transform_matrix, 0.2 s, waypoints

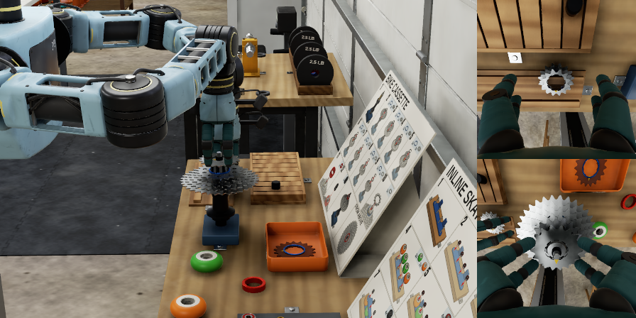R 442 -53 157, 0 0 -100, 0 -100 0, 54, tips 19 -35 118, 19 35 118, -19 35 117, -19 -35 118. L 449 140 55, 0 0 -100, 0 -100 0, 112, tips 19 66 131, 19 -66 131, -19 -66 131, -19 66 131. Base. Camera 502 -1459 682, -1 94 -35, 100 1 -2
right matrix: 1.000 0.004 -0.004 0.442 0.004 -1.000 -0.003 -0.053 -0.004 0.003 -1.000 0.157; gripper: 0.054; thumb: 0.019 -0.035 0.118; index: 0.019 0.035 0.118; middle: -0.019 0.035 0.117; ring: -0.019 -0.035 0.118
left matrix: 1.000 0.000 0.000 0.449 0.000 -1.000 0.000 0.140 0.000 0.000 -1.000 0.055; gripper: 0.112; thumb: 0.019 0.066 0.131; index: 0.019 -0.066 0.131; middle: -0.019 -0.066 0.131; ring: -0.019 0.066 0.131
base: 0.000 0.000 0.000

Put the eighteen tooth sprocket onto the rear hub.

right matrix: 1.000 0.015 -0.005 0.442 0.015 -1.000 -0.003 -0.053 -0.005 0.003 -1.000 0.152; gripper: 0.039; thumb: 0.019 -0.029 0.117; index: 0.020 0.025 0.115; middle: -0.019 0.027 0.115; ring: -0.019 -0.026 0.116
left index: 0.019 -0.066 0.132
